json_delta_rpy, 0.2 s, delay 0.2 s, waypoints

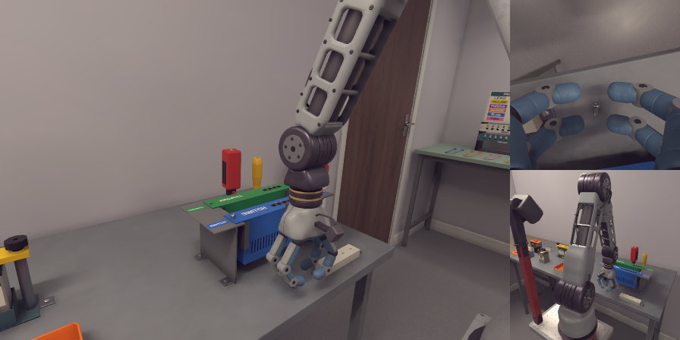R 629 45 38, -7 2 -100, 18 98 1, 23, tips 19 -20 131, 18 19 130, -18 19 130, -18 -19 130. Base. Camera 336 412 377, 74 -61 -27, -63 -78 3

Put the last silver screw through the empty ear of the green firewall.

{"arm": {"position": {"x": 0.1, "y": 0.0, "z": -10.0}, "grip": 0.19, "thumb": {"thumb_x": 0.0, "thumb_y": 0.1, "thumb_z": 0.0}, "index": {"index_x": 0.0, "index_y": 0.3, "index_z": 0.1}, "middle": {"middle_x": 0.0, "middle_y": 0.1, "middle_z": -0.3}, "ring": {"ring_x": 0.0, "ring_y": -0.1, "ring_z": -0.3}}, "base": {"forward": 0.0, "left": 0.1, "turn_left": 0.0}}
